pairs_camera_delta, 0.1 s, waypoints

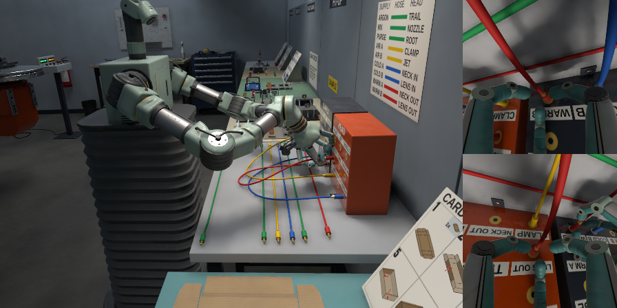R 320 8 1203, 64 64 42, 18 -66 73, 31, tips 0 -24 132, 21 12 133, -19 11 132. L 328 33 1321, 57 82 3, 4 -6 100, 32, tips 0 24 133, 21 -12 132, -20 -12 132. Camera 553, -5 -94 -35

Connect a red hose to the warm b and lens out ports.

R: position x=-24 y=-17 z=-16 rotation rx=-0.1 ry=+0.0 rz=+0.1 grip=+3 thumb thumb_x=+0 thumb_y=+0 thumb_z=+0 index index_x=+0 index_y=+0 index_z=+0 middle middle_x=-6 middle_y=+1 middle_z=+1 | L: position x=-22 y=-27 z=+3 rotation rx=+0.0 ry=+0.0 rz=+0.1 thumb thumb_x=+0 thumb_y=+0 thumb_z=+0 index index_x=+0 index_y=+0 index_z=+0 middle middle_x=-1 middle_y=+0 middle_z=+0
